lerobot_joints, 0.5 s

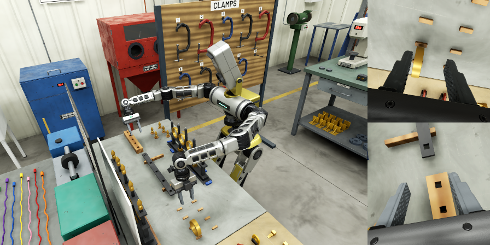R joints 87 37 -91 28 -51 92 -99, 582 -324 145, 1 62 -79, 100 -2 0, 55. L joints 100 30 -114 52 -83 85 -71, 591 327 136, 0 22 -97, -100 3 0, 45. Torso joints 388. Base. Camera 955 956 1019, -43 -73 -53, -85 53 -4
{"right_j1.pos": 86.8, "right_j2.pos": 37.0, "right_j3.pos": -91.2, "right_j4.pos": 27.7, "right_j5.pos": -50.7, "right_j6.pos": 92.1, "right_j7.pos": -98.8, "right_grip.pos": 50, "left_j1.pos": 100.2, "left_j2.pos": 29.9, "left_j3.pos": -114.5, "left_j4.pos": 52.4, "left_j5.pos": -83.4, "left_j6.pos": 84.7, "left_j7.pos": -71.1, "left_grip.pos": 41, "t1.pos": 388.0, "forward.pos": 0.0, "left.pos": 0.0, "turn_left.pos": 0.0}

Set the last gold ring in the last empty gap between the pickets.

{"right_j1.pos": 86.8, "right_j2.pos": 37.1, "right_j3.pos": -91.2, "right_j4.pos": 27.7, "right_j5.pos": -50.7, "right_j6.pos": 92.2, "right_j7.pos": -98.8, "right_grip.pos": 50, "left_j1.pos": 95.6, "left_j2.pos": 29.2, "left_j3.pos": -114.9, "left_j4.pos": 40.2, "left_j5.pos": -84.7, "left_j6.pos": 82.0, "left_j7.pos": -81.1, "left_grip.pos": 41, "t1.pos": 388.0, "forward.pos": -0.2, "left.pos": 0.0, "turn_left.pos": 0.0}
